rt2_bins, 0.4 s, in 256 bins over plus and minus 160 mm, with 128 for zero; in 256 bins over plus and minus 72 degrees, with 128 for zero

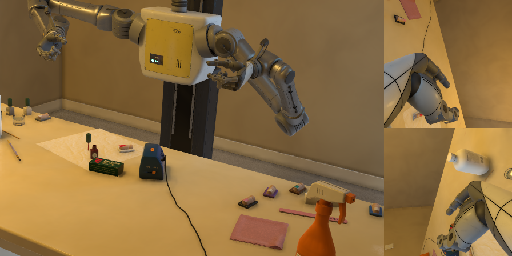R 577 -181 285, 43 90 10, 74 -28 -61, 28, tips 14 20 134, 17 81 136, 7 47 80, -11 44 71. L 494 369 292, 57 -81 15, -75 -45 48, 28, tips 13 -19 134, 17 -80 136, 6 -47 80, -11 -44 71. Camera 1949 1024 637, -85 -41 -32, -46 88 8

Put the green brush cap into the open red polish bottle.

0 135 142 119 178 170 125 191 128 130 128 128 129 128 128 128 128 128 128 128 147 101 120 67 153 98 235 128 122 127 129 137 126 128 128 127 128 128 127
